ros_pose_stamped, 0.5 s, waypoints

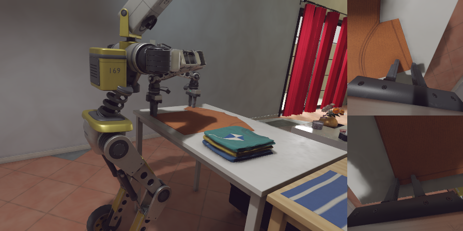R 250 144 774, 0 0 -100, -4 -100 0, 32. L 613 227 774, 0 0 -100, 4 100 0, 32. Base. Camera -388 -944 1130, 56 78 -28, 82 -57 6
right_pose: {position: {x: 0.2496, y: 0.1438, z: 0.7744}, orientation: {x: 1.000, y: -0.019, z: -0.002, w: 0.001}}
right_gripper: {position: 0.0320}
left_pose: {position: {x: 0.6127, y: 0.2268, z: 0.7745}, orientation: {x: -0.018, y: -1.000, z: -0.002, w: 0.002}}
left_gripper: {position: 0.0320}
base: {forward: 0.0000, left: 0.0000, turn_left: 0.000}

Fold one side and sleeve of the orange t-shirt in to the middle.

right_pose: {position: {x: 0.2490, y: 0.1394, z: 0.7724}, orientation: {x: 1.000, y: -0.019, z: -0.001, w: 0.000}}
right_gripper: {position: 0.0149}
left_pose: {position: {x: 0.6121, y: 0.2224, z: 0.7725}, orientation: {x: -0.018, y: -1.000, z: -0.002, w: 0.002}}
left_gripper: {position: 0.0150}
base: {forward: 0.0001, left: 0.0000, turn_left: 0.000}
